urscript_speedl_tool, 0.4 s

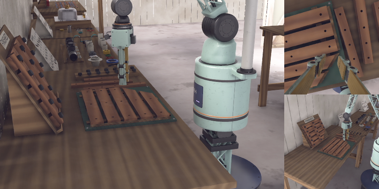R -94 536 1774, 0 100 -2, 16 2 99, 46. Base. Camera 613, 0 33 94, 100 1 0

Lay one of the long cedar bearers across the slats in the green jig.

speedl(in_tool([0.095, 0.105, 0.000, 0.00, 0.00, -0.68]), a=5)
rq_move(188)
set_base([0.000, 0.000, 0.000])
